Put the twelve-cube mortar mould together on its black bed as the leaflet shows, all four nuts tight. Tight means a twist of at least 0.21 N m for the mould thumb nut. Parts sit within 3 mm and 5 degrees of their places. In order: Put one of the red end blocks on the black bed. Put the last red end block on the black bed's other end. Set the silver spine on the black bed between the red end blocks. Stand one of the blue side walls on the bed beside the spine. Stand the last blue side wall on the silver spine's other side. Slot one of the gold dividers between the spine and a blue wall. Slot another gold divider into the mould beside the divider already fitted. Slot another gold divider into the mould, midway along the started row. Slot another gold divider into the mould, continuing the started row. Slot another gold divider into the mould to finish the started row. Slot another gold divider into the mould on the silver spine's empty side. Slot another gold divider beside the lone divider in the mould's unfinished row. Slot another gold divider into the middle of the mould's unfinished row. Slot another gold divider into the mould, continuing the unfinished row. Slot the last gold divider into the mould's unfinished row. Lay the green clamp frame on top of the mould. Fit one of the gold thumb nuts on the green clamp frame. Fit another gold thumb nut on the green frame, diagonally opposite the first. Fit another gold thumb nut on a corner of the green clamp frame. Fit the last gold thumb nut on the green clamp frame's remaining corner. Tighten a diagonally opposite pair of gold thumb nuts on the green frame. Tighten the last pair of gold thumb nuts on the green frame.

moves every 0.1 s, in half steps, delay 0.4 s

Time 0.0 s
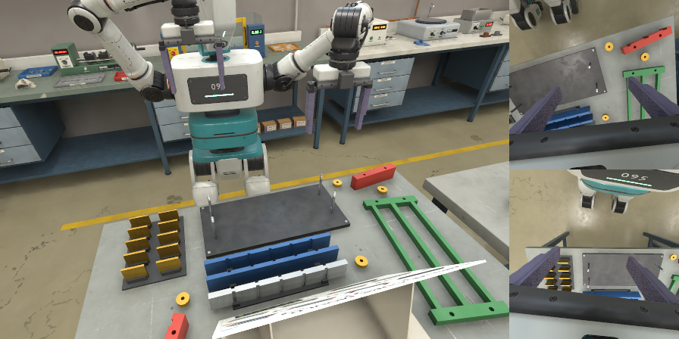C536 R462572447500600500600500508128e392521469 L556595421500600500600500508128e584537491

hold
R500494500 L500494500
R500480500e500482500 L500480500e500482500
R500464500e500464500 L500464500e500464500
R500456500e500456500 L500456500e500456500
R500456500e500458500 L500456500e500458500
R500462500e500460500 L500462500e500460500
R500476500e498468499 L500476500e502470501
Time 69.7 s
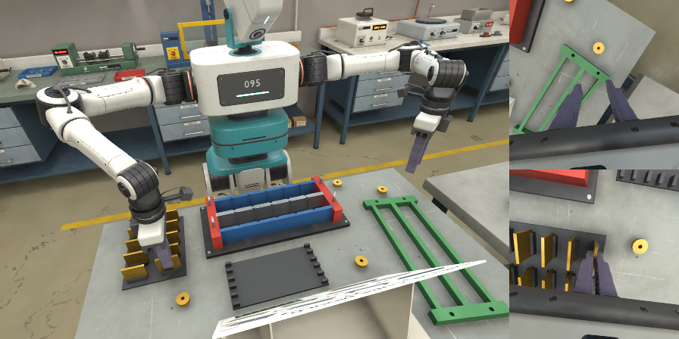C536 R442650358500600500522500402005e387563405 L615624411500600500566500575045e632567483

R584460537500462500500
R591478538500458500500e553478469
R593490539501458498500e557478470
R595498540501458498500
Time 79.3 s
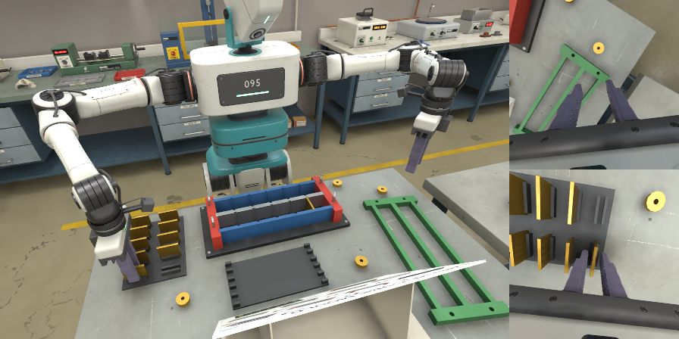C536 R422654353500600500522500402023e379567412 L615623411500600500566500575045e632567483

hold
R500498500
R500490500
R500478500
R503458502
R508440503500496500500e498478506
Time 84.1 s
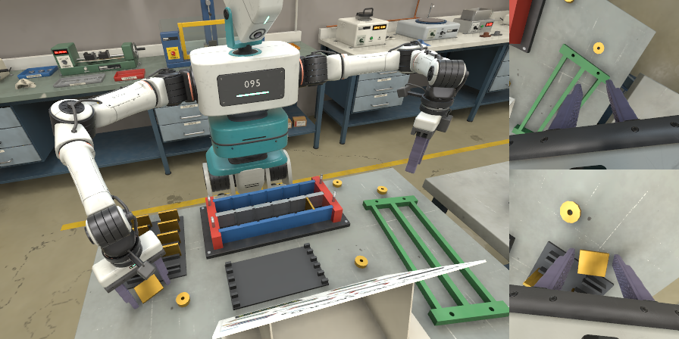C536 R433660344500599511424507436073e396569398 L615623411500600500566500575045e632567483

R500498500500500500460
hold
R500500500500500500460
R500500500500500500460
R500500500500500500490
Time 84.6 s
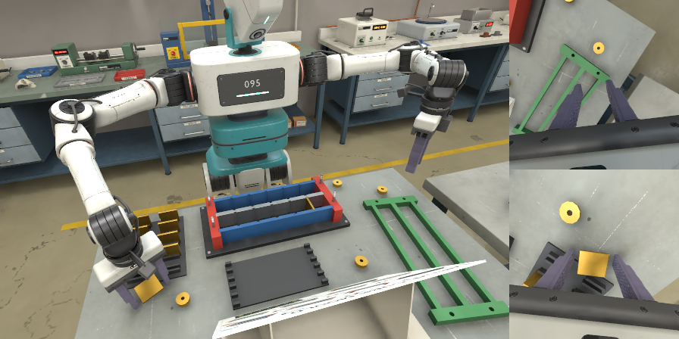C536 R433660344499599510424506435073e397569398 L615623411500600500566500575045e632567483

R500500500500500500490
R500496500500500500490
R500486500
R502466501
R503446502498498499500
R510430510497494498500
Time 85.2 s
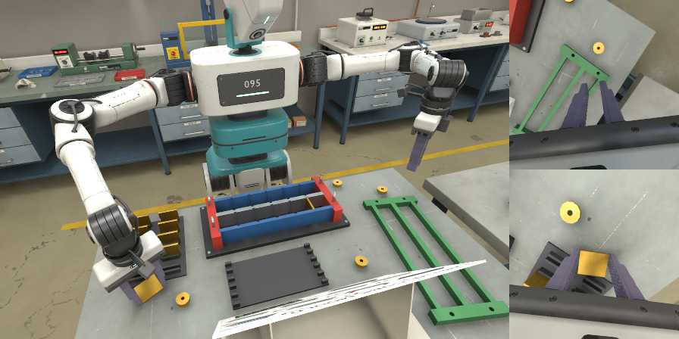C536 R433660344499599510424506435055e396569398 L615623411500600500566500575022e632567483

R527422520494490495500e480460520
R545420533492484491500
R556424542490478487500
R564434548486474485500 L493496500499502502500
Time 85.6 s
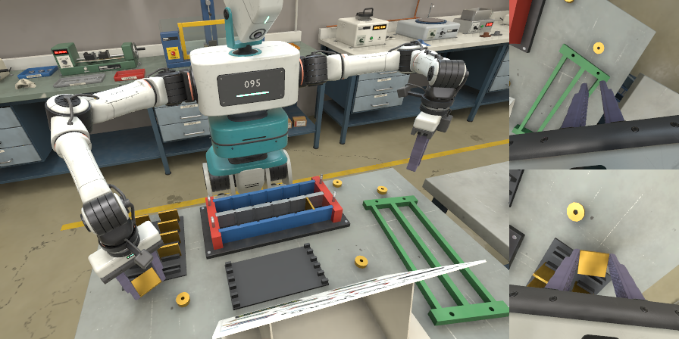C536 R434651344500600509425506434055e395566399 L615624411500600500566500575022e632567483

R571444552486474485500 L478486499495504504500
R574460555487474483500 L458470499491508508500
R575478553488472479500 L437454498488514513500
R574492555488472479500e485504514 L418446496485518516500
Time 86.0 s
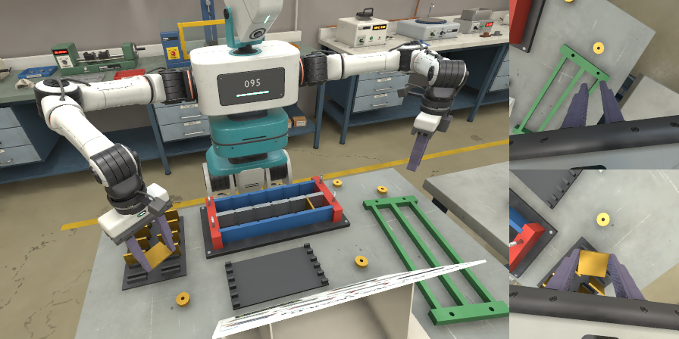C536 R444634352507600501435505424055e389558405 L615623411500600500566500575022e632567483

R576496556490472480500e491502508 L406446495484520518500
R576496556491472478500e494508505 L402458497482522521500
R577498557492470477500e496510502 L400474498482522524500
R576498559494472478500 L398486499485522524500
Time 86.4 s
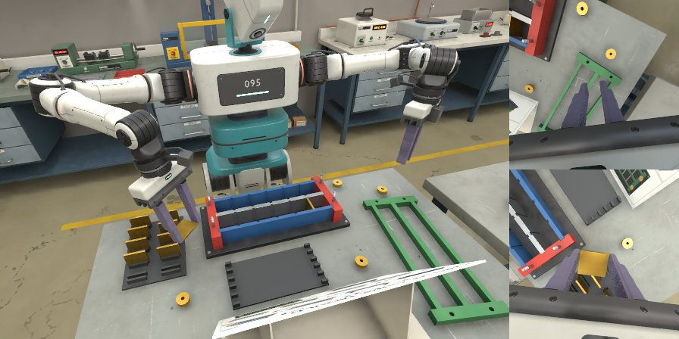C536 R460626364521598492453503412055e384557410 L604616410492599493572511568022e632566484

R576498559494472478500 L398494499487522525500
R574498558495472476500 L398498499487522528500
R575496560496472475500 L397496501487522528500
R575496560498472476500 L397496501488522526500e498494486
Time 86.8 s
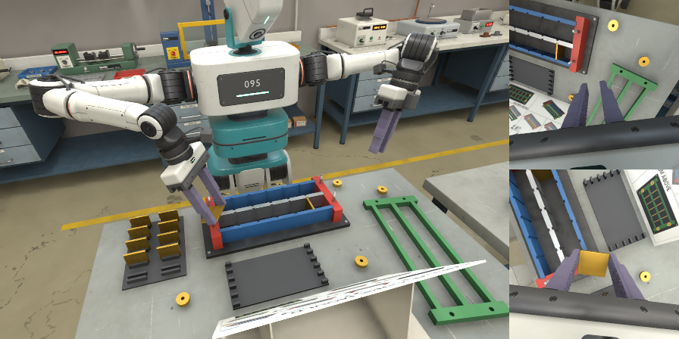C536 R477626377538592492474502403055e382558411 L582607410475595482579531553022e632565485

R575496560499472477500 L397498501490524527500
R572500561501472476500e525514476 L400500501490522527500
R569504558501474476500 L404504501493520527500
R556506549501478481500 L420506503493516522500
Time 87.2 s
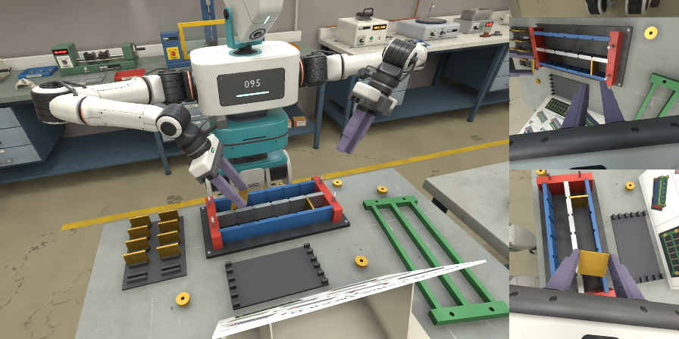C536 R494625390554584498495501400055e384561409 L559607410454586479579550536022e632566484

R539508531502484487500 L447508501495512516500
R523506517 L473506500497506510500
R508502506500498497500 L490502500499502504500
hold
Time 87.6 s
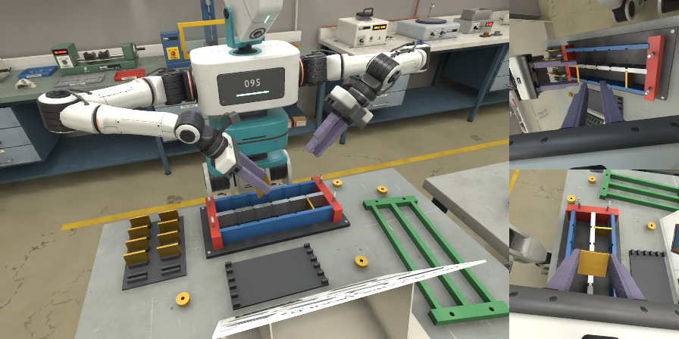C536 R509626403567574511516500401055e389564403 L537607410436575483572566519022e631566477

hold
hold
L500502500
L498502499
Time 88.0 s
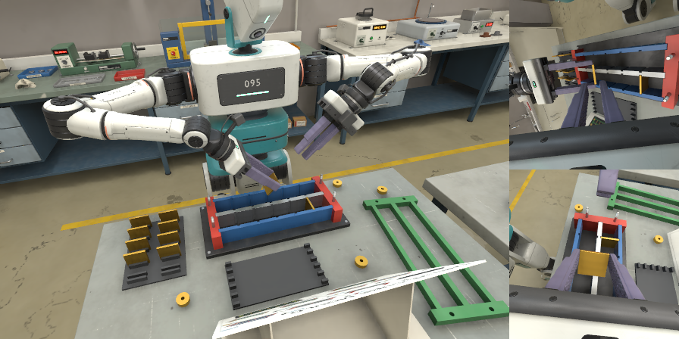C536 R514627407569571515522499402055e393567400 L532608411431570485569571515022e631567474

L491508498
L482518497
L469530495
L459540492498500499500
L457544491
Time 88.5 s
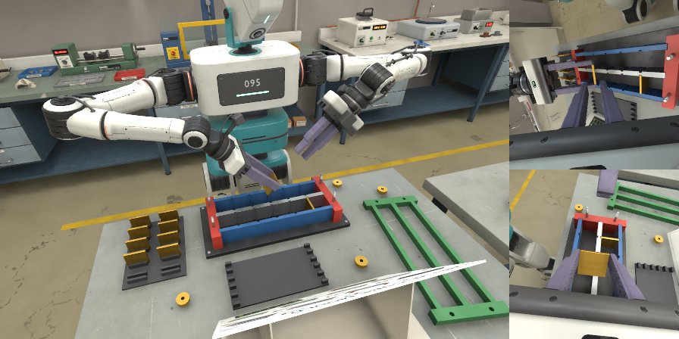C536 R513627407569571515521499402055e392567401 L532608410431570485569571515022e631567474

L459542492
L462538491
L464534491497500500500e483502460
L468534493e483496465
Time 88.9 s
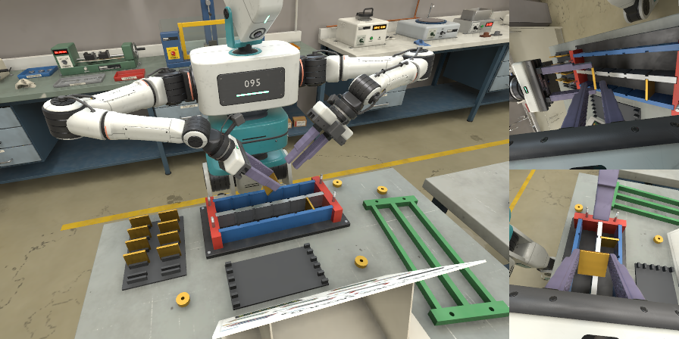C536 R513627407569571515521499402055e392567400 L524615409431571485569571515022e629568468

L469532495e482500467
Re500498500 L478524493e485508474
L485514494
L493510500
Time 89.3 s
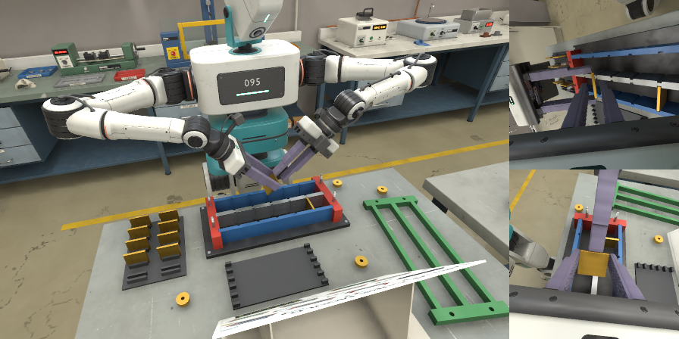C536 R513626407569571515521499402055e392567400 L515624407431570485569571514022e626569458

hold
hold
L500498500
hold
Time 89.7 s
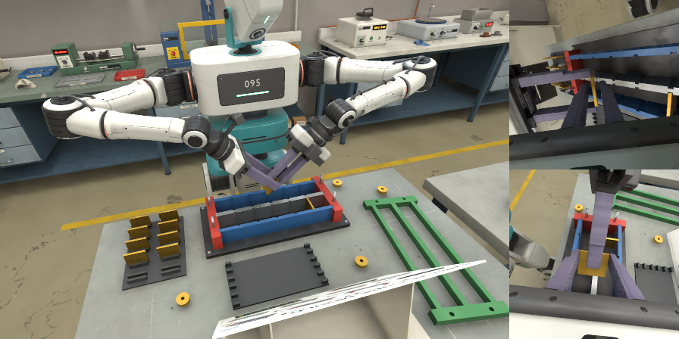C536 R513626407569571515521499402055e392567401 L511629406431570484569571514022e623570452

hold
L501500498
L500500497
hold
L500500500
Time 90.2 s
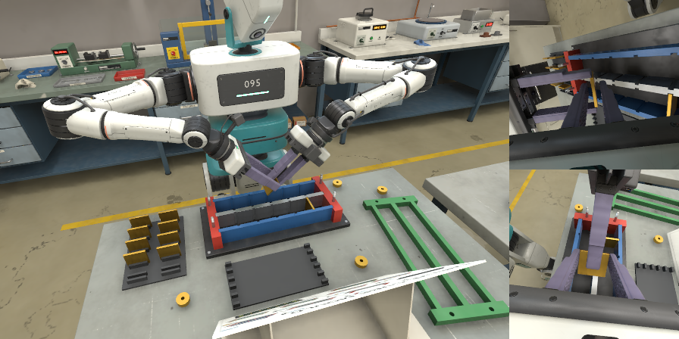C536 R513627407569571515521499402055e392567401 L511629406431570484569571514022e623570452

hold
hold
L500500500500500500477
hold
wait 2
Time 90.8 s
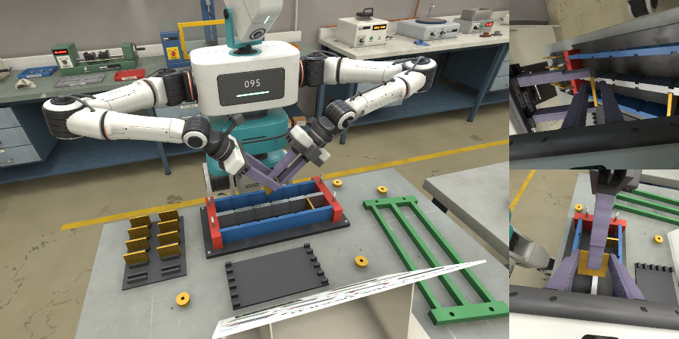C536 R513627407569571515521499402055e392567401 L511629406431570484569571514022e623570452

hold
hold
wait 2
R500500500500500500518
hold
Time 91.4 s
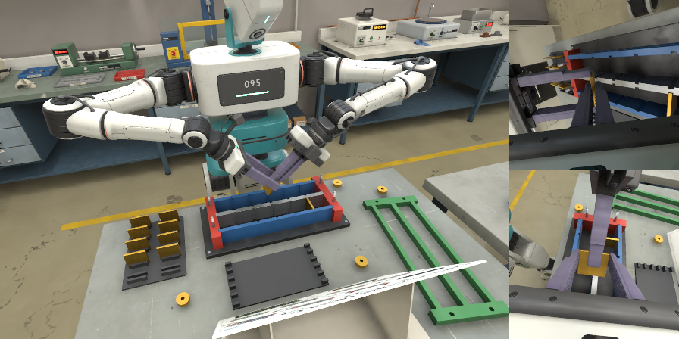C536 R513627407569571515521499402055e392567401 L511629406431570484569571514005e623570452

hold
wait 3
R494494501
R486486499
R472472494
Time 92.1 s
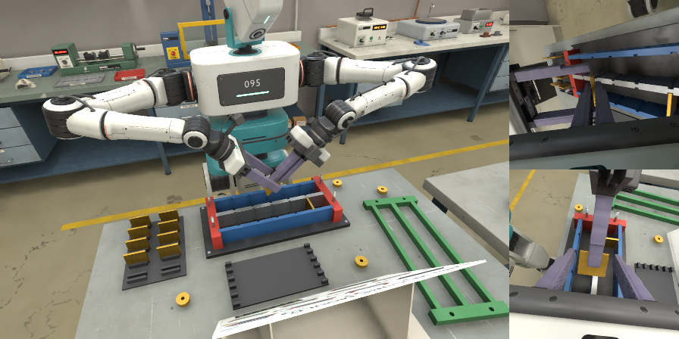C536 R513627407569571515521499402073e392567401 L511629406431571484569571514005e623570452

R457456491
R447446488
R444444488
R453452490
R468466493
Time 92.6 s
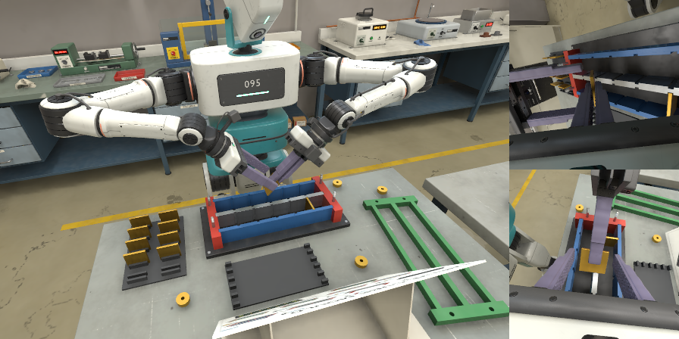C536 R510623406569570515521499402073e389567403 L511629406431570484569571514005e623570452

R482482497
R494492498
hold
hold
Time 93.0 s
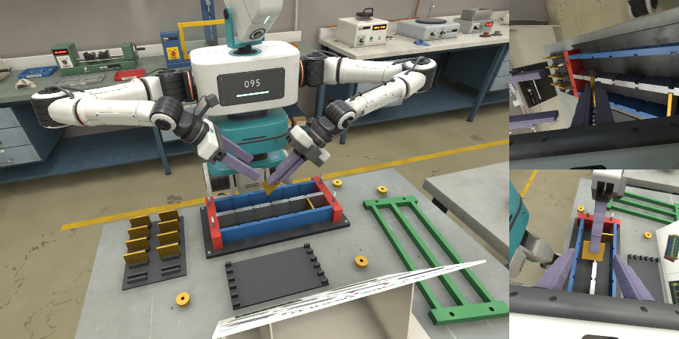C536 R499611403570570514521499402073e379566413 L511629406431570484569571514005e623570452

hold
R485498494500502503477 L507500498503500490500
R469494485498506509500 L513502492505500479500
R443492473498510516500 L525504483509500462500
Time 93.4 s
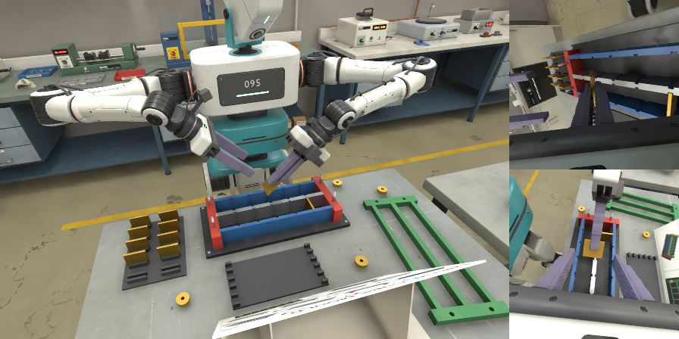C536 R496609403569571515521499402073e377566415 L511629406431571484569571514005e623570452

R422494464496514522500e478488533 L538506479512498447500
R408498457497516525500 L543510475514498438500
R402502455497518528500 L545514476513498435500e406428428
R400506453499518529500 L541518478513500442500
